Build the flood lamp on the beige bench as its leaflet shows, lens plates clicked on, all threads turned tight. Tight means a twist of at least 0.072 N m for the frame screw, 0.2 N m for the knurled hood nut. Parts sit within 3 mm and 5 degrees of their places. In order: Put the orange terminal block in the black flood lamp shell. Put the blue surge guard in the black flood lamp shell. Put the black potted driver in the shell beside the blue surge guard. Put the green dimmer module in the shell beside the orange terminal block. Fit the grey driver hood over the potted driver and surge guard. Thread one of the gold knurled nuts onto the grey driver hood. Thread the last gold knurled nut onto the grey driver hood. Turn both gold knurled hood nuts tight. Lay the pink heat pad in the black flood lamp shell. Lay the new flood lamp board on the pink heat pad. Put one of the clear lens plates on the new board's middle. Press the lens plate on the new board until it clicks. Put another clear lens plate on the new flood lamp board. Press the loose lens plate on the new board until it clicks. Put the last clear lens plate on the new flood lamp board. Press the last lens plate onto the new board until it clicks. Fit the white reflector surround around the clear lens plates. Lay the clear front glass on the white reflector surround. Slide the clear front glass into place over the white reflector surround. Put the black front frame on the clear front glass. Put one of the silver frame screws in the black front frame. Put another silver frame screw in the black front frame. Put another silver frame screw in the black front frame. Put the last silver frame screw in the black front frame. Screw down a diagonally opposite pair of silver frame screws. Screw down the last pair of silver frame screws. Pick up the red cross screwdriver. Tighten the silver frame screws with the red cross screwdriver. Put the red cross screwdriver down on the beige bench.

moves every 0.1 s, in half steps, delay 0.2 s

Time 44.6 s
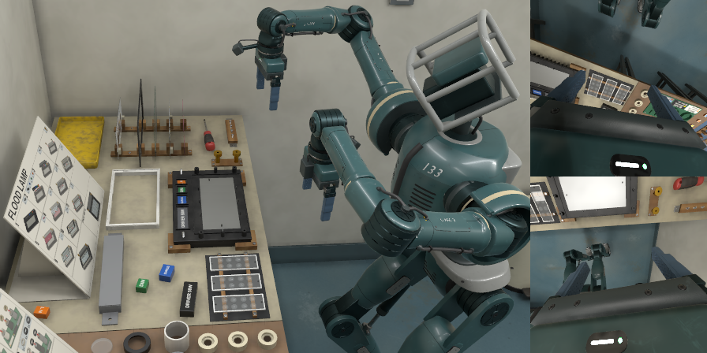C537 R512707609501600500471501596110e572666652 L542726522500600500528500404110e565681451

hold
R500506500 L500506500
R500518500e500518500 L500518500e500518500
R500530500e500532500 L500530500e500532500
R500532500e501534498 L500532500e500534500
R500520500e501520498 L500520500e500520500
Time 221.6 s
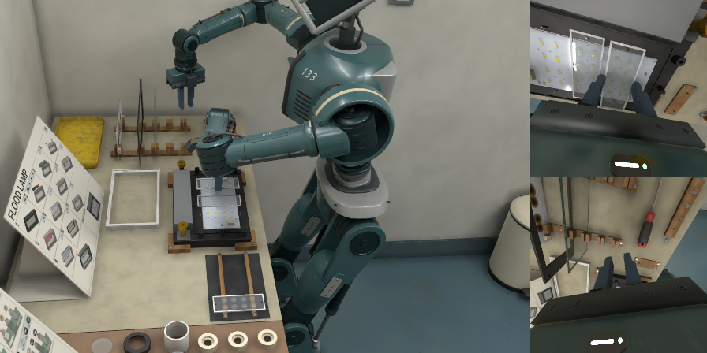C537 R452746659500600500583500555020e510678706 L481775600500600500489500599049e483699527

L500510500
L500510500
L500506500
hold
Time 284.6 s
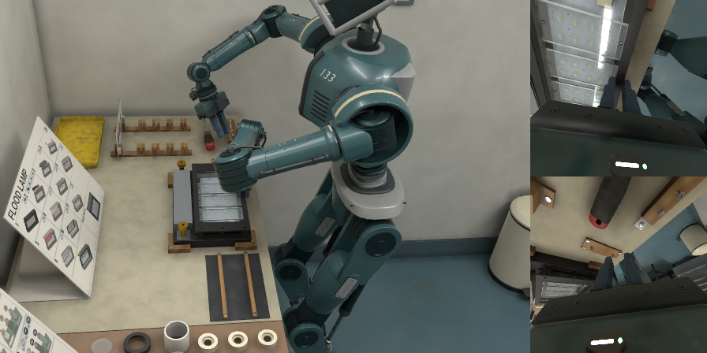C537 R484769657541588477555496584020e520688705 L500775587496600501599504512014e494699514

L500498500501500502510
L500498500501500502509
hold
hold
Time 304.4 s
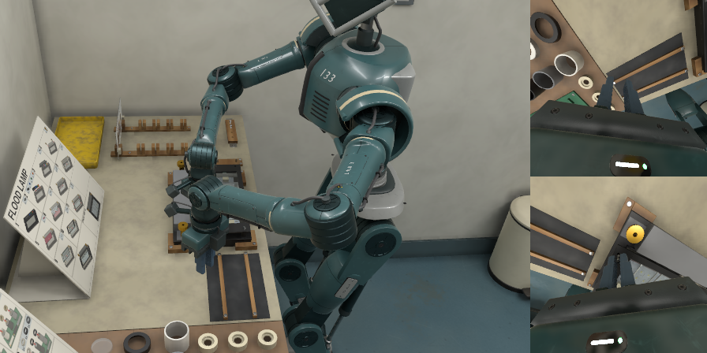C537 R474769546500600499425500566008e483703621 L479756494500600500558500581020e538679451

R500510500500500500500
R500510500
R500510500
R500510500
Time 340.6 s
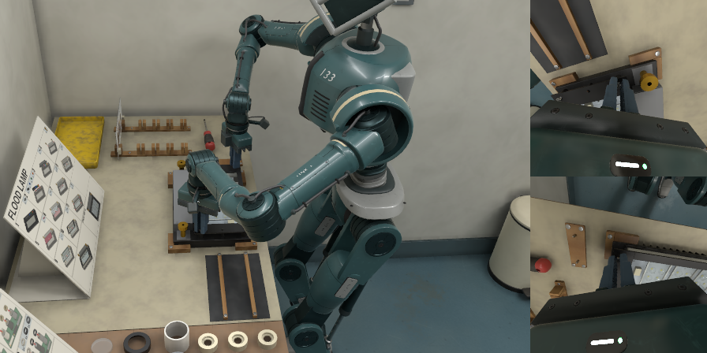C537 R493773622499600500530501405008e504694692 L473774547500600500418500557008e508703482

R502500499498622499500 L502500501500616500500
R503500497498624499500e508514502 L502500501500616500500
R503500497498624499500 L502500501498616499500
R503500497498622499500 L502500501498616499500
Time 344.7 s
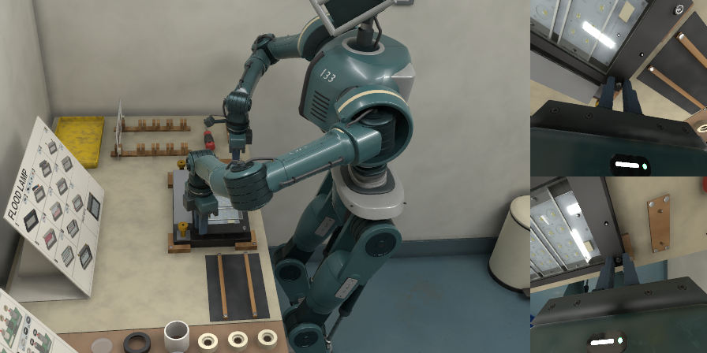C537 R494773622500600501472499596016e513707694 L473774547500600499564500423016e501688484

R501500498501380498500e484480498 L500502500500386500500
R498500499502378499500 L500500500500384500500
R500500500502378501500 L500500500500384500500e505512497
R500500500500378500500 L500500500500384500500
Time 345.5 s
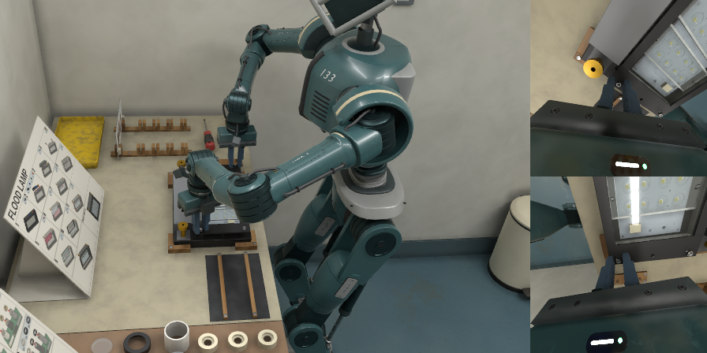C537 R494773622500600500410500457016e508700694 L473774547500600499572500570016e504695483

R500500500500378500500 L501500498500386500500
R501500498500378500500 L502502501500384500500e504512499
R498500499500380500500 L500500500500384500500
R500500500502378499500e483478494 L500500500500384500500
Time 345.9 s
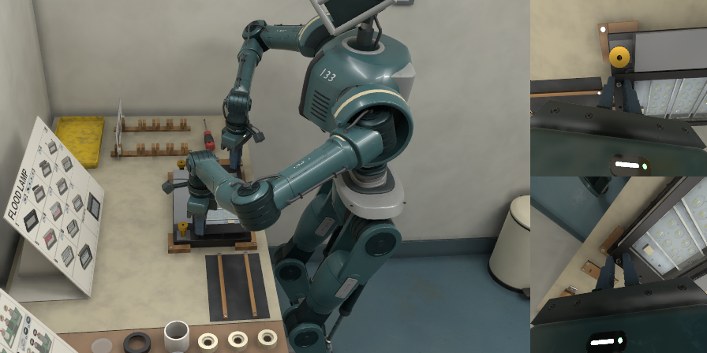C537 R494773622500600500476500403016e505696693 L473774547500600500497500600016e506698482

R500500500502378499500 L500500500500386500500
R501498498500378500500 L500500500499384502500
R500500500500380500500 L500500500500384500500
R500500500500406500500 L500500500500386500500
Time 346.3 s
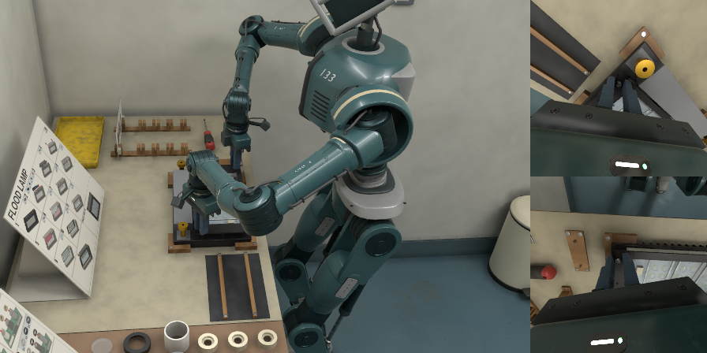C537 R494773622500600501559501419016e502692692 L473774547500600500424500565016e507702482

R500500500500452500500 L498500499500386500500
R500500500500486500500 L500502500500410500500
L500500500500452500500
L500500500
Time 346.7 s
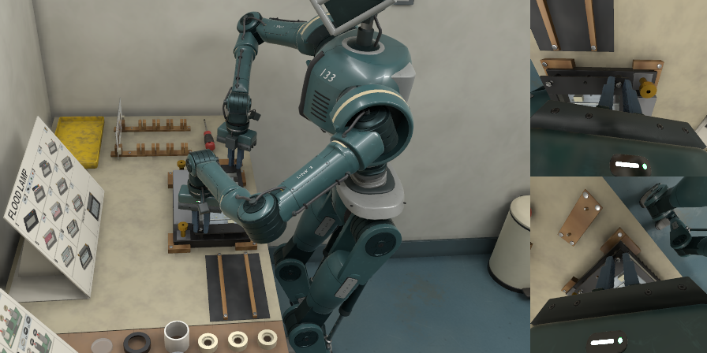C537 R494773622500600500592500461016e502690691 L473774547500600500401500490016e510707482

hold
hold
hold
R500500500500500500484 L500500500500500500484
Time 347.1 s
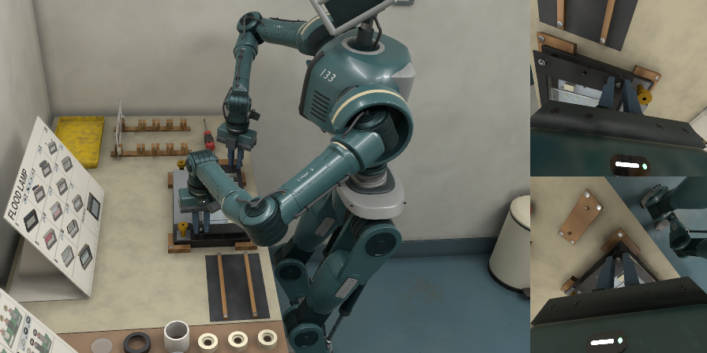C537 R494773622500600500592500461016e502690691 L473774547500600500402500478016e510708482

hold
hold
hold
R502500499501508498500 L500500500500508500500
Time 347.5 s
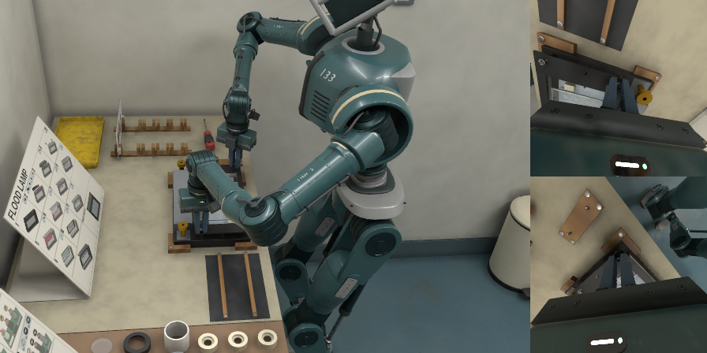C537 R494773622500600500592500461008e502690691 L473774547500600500402500478008e510708482

R502500501500548500500 L500500500500546500500
R502500501498592499500 L500500500500588500500
R502500501498616499500 L500500500500610500500e488474497
R502500499498622499500 L500500500500614500500
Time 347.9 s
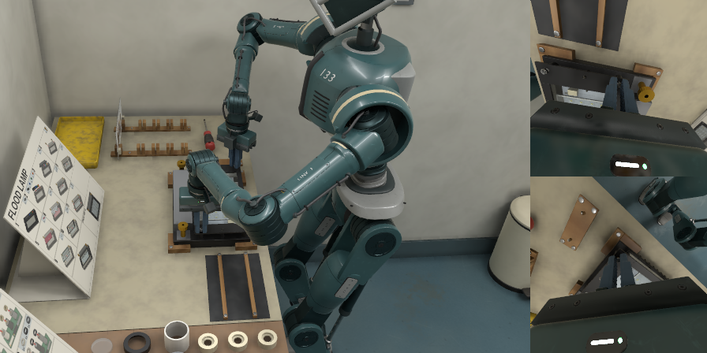C537 R493773622500600500567500426008e503692692 L473774547500600500402500519008e509706482

R502500499500624500500e507514504 L500500500500616500500
R502500499498622499500 L502500501500616500500
R502500499498622499500 L502500501500616500500
R502500499498622499500 L502500501498616499500
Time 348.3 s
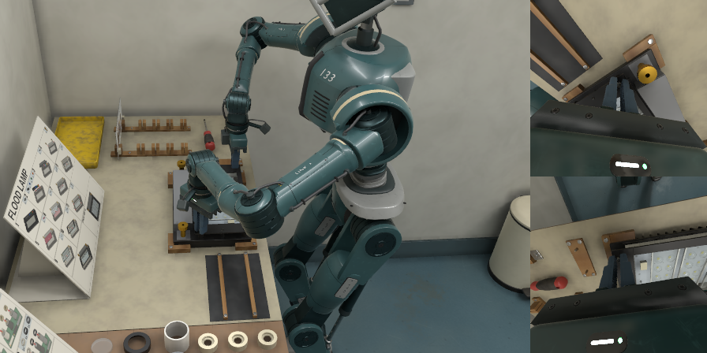C537 R493773622500600500487500401008e505695693 L473774547500600500448500585008e507701482

R503500497498624499500 L502500501498616499500e489476503
R503500497498622501500 L502500501500614500500
R503500497498622501500 L502500501500614500500
R503500497498622501500 L502500499498616499500
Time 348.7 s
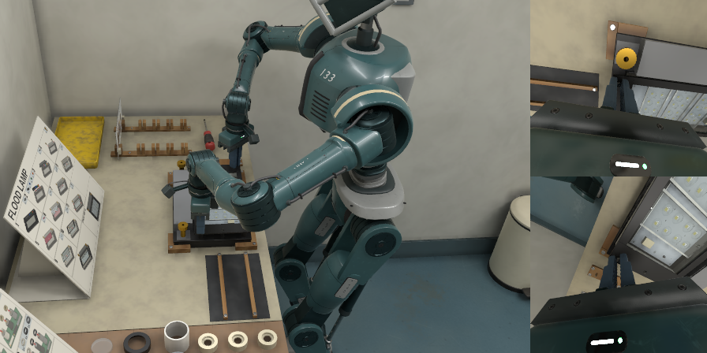C537 R493773622500600501422500437008e507699693 L473774547500600500517500599008e505697482

R501500496498622499500e508514500 L502498499498616499500
R501500496498622501500 L502498499498616499500
R501500496498624501500 L502498499498616499500
R501500496498624501500 L501498498498616499500
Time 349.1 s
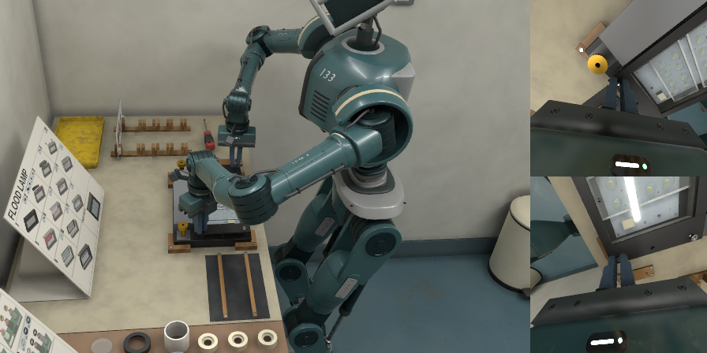C537 R494773622500600501402500519008e510702694 L473774548500600500584500554008e503693483

R499500496498622501500 L501498498500616500500e490476506
R499500498498622501500 L501498498500616500500
R499500498498624501500e510514501 L501498498498616499500
R499500498498622501500 L501498498498616501500
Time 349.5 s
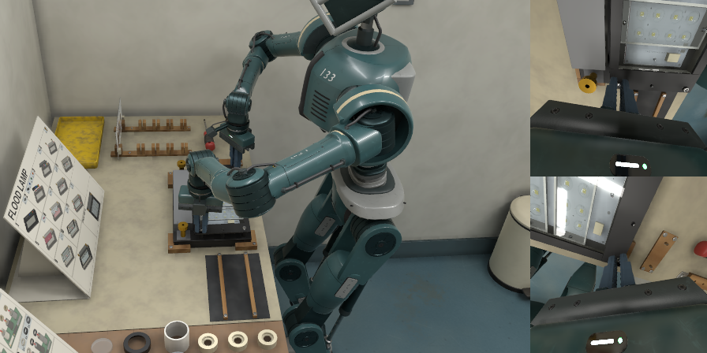C537 R494773622501600501451500587008e513707694 L473774548500600500597500475008e502689484

R498500499499622502500 L501498498499616502500
R498500499499622502500 L501498498500616500500
R498500499499622502500 L500498500498616499500
R498500499499622502500 L498498499498616499500
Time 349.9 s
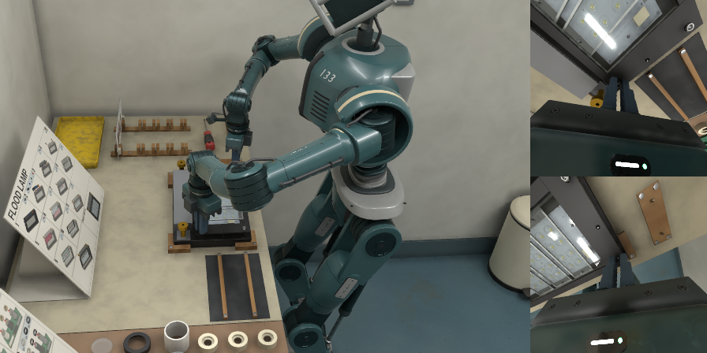C537 R494773622501600500546499589008e515710693 L473774547500600500537500407008e501687484

R499500502499620502500e515516498 L498498499500616500500
R499500502499614502500 L498498499499616502500
R499500502499574502500 L500498500499616502500e494482507
L499498502500608500500
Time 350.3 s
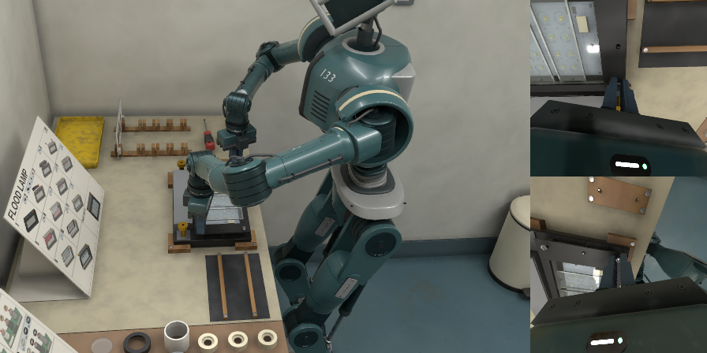C537 R494773621501600500596499527008e518714693 L473774547500600500457500410008e500685485

R501500502502504501500 L499498502498570499500
L499498502499530502500
hold
hold
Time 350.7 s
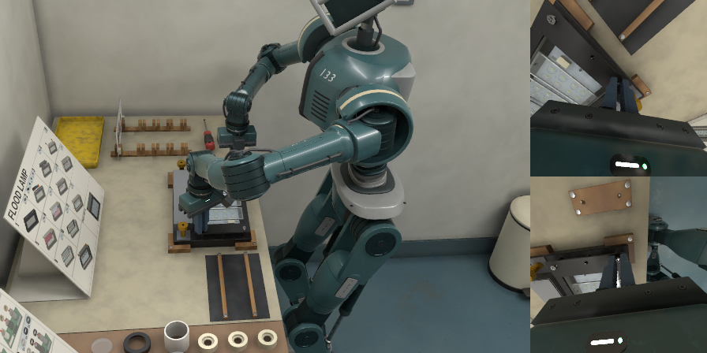C537 R494773621500600500598500522008e519715692 L473774547500600500424500435008e499682486

R501500502500498500510 L499498502500498500510
R501500502500498500508 L499498502500498500508
L500500500
R500500500500500500500
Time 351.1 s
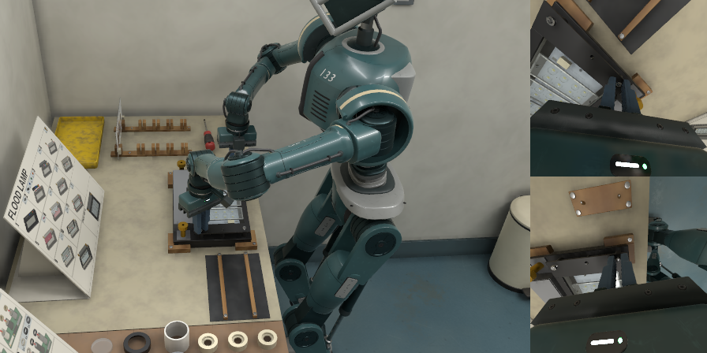C537 R494773622500600500598500522016e519715693 L473774548500600500424500435016e499682486

R500500500500492500500 L501502498500494500500
R500500500500452500500 L500500500500454500500
R501500498501406498500 L500500500500412500500
R501498498502384499500 L500500500500390500500
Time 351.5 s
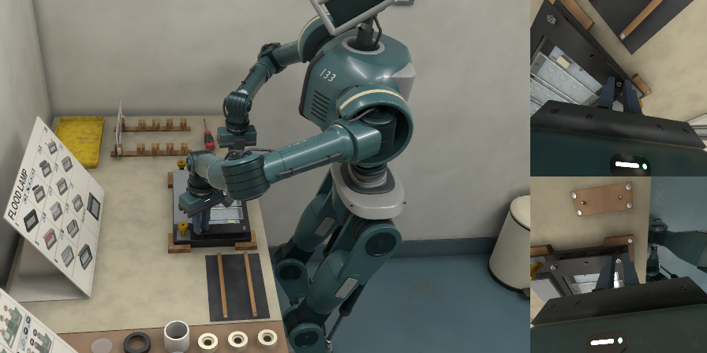C537 R494773622500600500594500535016e519714693 L473774547500600500433500426016e499683486

R500500500502380501500e480476505 L501500498500384500500
R500500500500378500500 L500500500500384500500
R499500502501378498500 L500500500500384500500e503508497
R500498500501378498500 L500500500499384502500
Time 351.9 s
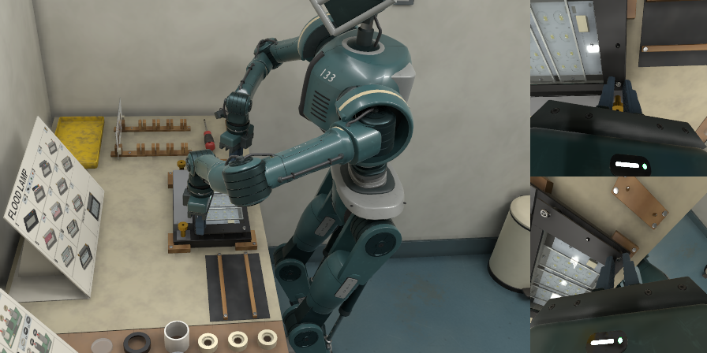C537 R494773622500600500536500593016e515710694 L473774547500600500507500400016e500686485

R500500500501378498500 L500500500499384502500
R501500498501378498500 L500500500502384501500
R500500500502380501500 L501500498502384501500
R500500500502378501500e484478500 L500500500500384500500
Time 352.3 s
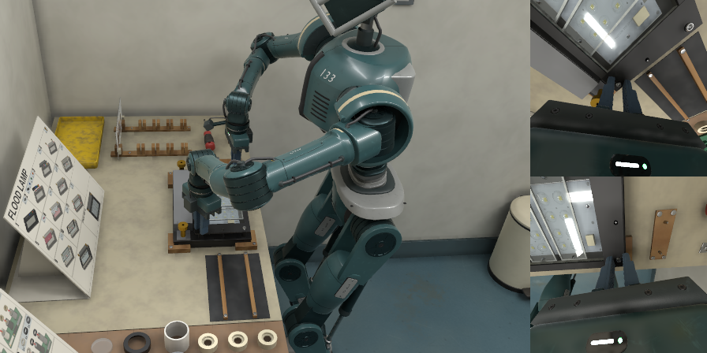C537 R494773622501600500452500588016e513706694 L473774547500600500578500438016e501688484

R500500500500378500500 L502500501500386500500
R498500499501378498500 L500500500500384500500
R500500500502380499500 L500502500499384502500
R500498500502380501500 L498502499499384502500e505512497
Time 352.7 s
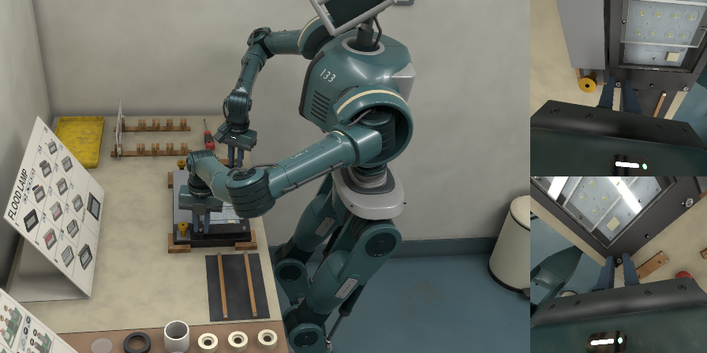C537 R494773622500600500402500519016e510702694 L473774547500600500599500516016e503692483

R500500500500378500500 L500500500502384501500
R500500500501378498500 L500500500502386501500
R500500500502378499500e485480496 L500500500500386500500
R500500500500378500500 L500500500500384500500
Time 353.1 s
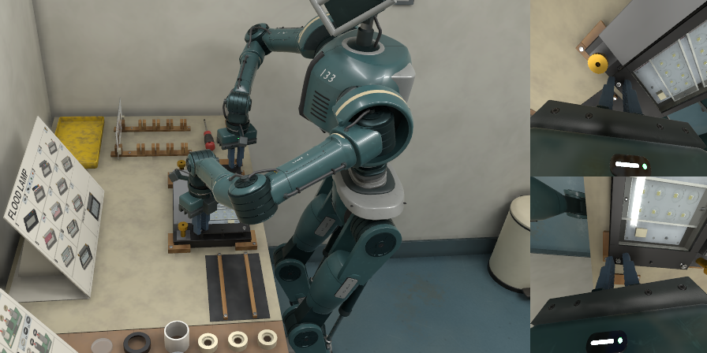C537 R494773622500600500422500438016e508699693 L473774547500600500556500583016e504695482

R500500500500380500500 L500500500500384500500
R500500500500380500500 L500500500500384500500
R501500498502378501500 L500500500500384500500
R501500498502378499500e483478494 L500500500499386502500e506514500
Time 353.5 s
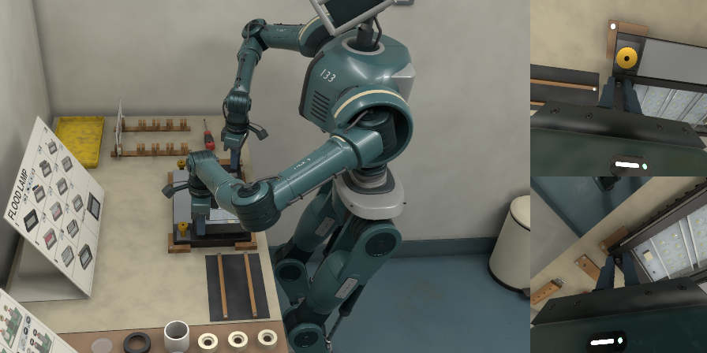C537 R494773622500600500497500400016e505696693 L473774547500600500476500597016e506699482

R501498498501378498500 L500500500499384502500
R498498499500378500500 L500500500500384500500
R500500500500386500500 L500500500502384501500
R500500500500426500500 L500500500500384500500
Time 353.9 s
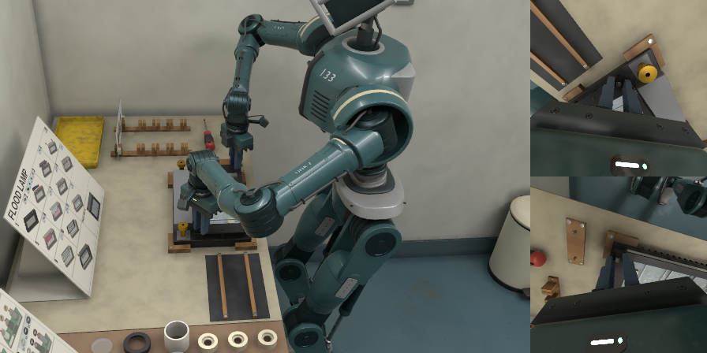C537 R494773622500600500574500433016e502691692 L473774547500600500412500548016e508703482

R500500500 L500500500500392500500
R499500502500496500500 L500500500500430500500
L500500500500472500500
R500500500
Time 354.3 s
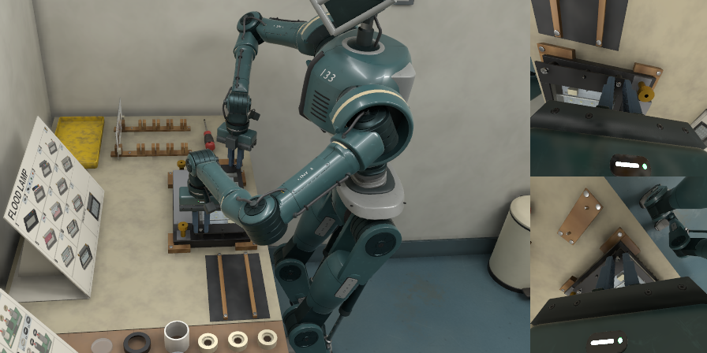C537 R494773622500600500592500461016e502690691 L473774547500600500402500480016e510707482

hold
R500500500500500500484 L500502500500500500484
R500500500
hold
L500500500
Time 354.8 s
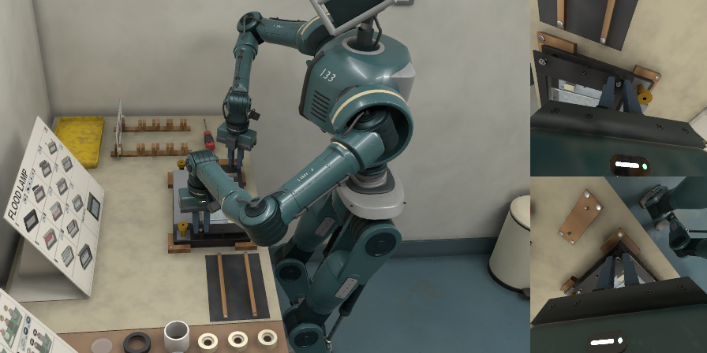C537 R494773622500600500592500461011e502690691 L473774547500600500403500477011e510708482

R502500499500508500500 L500500500500508500500e497490497
R502500499500548500500 L500500500500546500500
R502500499500592500500 L500500500500588500500
R502500499498616499500 L500500500500610500500
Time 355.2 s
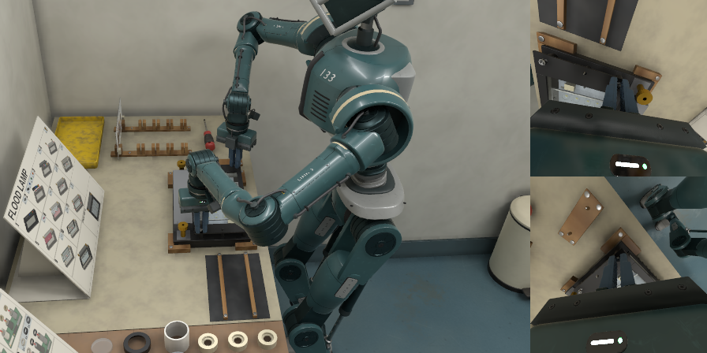C537 R494773622500600500586500449008e502691691 L473774547500600500400500490008e509706482

R502500499498622499500e509514504 L500500500500616500500
R502500499498622499500 L500500500500616500500
R502500499498624499500 L500500500500616500500
R502500499498624499500 L502498501500616500500e489476501
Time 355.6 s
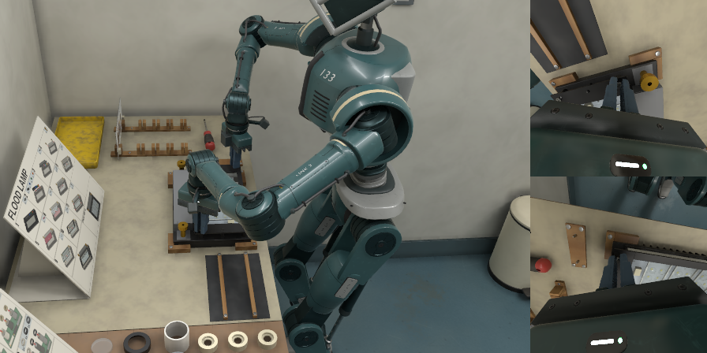C537 R493773622500600501530501405008e504694692 L473774547500600500418500557008e507702482

R502500499498624499500 L502498501500616500500
R503500497498622501500 L502498501499616502500
R503500497498622501500 L502498501499616502500
R503500497498622501500 L502498501498616499500
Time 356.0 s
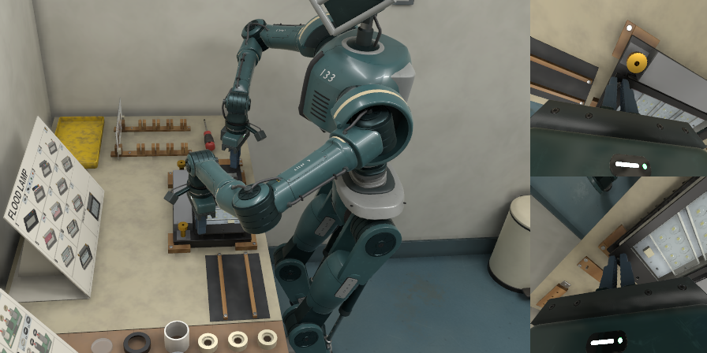C537 R493773622500600501446501416008e507698693 L473774547500600500486500599008e505698482

R503500497498624499500e510514501 L502498501498616499500e486476505
R501500496498624499500 L502498499498618499500
R501500496498622501500 L502498499500616500500
R501500496498624501500 L502498499500616500500
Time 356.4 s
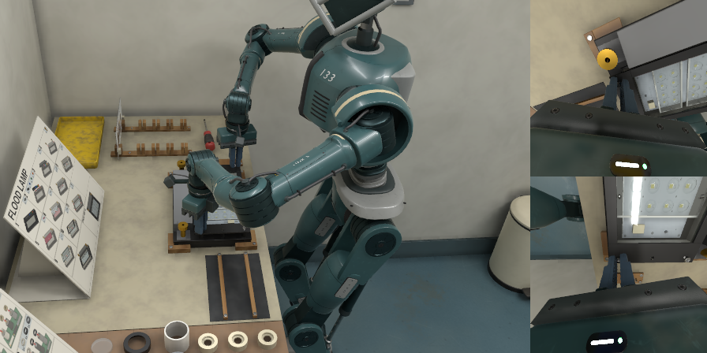C537 R494773622500600501401500487008e509701694 L473774547500600500563500577008e503694483

R501500496498624501500 L501498498500616500500
R499500498498622501500e510514501 L501498498498616499500
R499500498498622501500 L501498498498616499500
R499500498498624501500 L501498498500616500500e492480506
